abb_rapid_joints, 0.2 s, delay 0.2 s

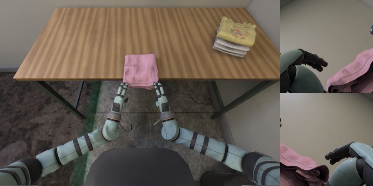R joints 18 32 -62 98 -78 -67 146, 450 -75 -3, 88 30 -37, 39 0 92, 80, tips 12 -7 104, 18 86 105, 3 86 105. L joints 15 29 -58 97 -84 -62 145, 449 66 -5, 88 -31 -37, -39 0 -92, 79, tips 13 6 104, 18 -85 105, 3 -86 105. Torso joints 225. Base. Head 0 52. Camera 141 0 531, 49 0 -87, 0 -100 0
T_ROB_R: MoveAbsJ [18.3,32.4,-62.0,98.4,-77.9,-66.8,145.7], vmax, fine, tool0;
T_ROB_R: g_MoveTo 80.2;
T_ROB_R: Set_thumb [12.3,-7.1,104.3];
T_ROB_R: Set_index [18.1,85.7,105.4];
T_ROB_R: Set_middle [3.4,85.7,105.5];
T_ROB_L: MoveAbsJ [15.1,29.1,-57.8,97.4,-83.9,-61.7,144.7], vmax, fine, tool0;
T_ROB_L: g_MoveTo 79.3;
T_ROB_L: Set_thumb [12.6,6.4,104.3];
T_ROB_L: Set_index [18.2,-85.2,105.3];
T_ROB_L: Set_middle [3.2,-85.7,105.1];
Set_torso [224.5];
Set_base [0.0,0.0,0.0];
Set_head [0.0,51.9];

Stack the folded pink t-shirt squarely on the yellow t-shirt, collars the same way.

T_ROB_R: MoveAbsJ [20.8,30.2,-62.1,89.7,-84.2,-70.6,155.1], vmax, fine, tool0;
T_ROB_R: g_MoveTo 80.6;
T_ROB_R: Set_thumb [12.3,-9.1,103.9];
T_ROB_R: Set_index [18.1,87.8,104.4];
T_ROB_R: Set_middle [3.4,87.8,105.5];
T_ROB_L: MoveAbsJ [18.3,27.2,-58.2,88.7,-89.9,-66.3,154.4], vmax, fine, tool0;
T_ROB_L: g_MoveTo 80.6;
T_ROB_L: Set_thumb [12.8,9.8,103.7];
T_ROB_L: Set_index [18.1,-88.2,104.5];
T_ROB_L: Set_middle [3.2,-87.8,105.0];
Set_head [-0.1,51.9];
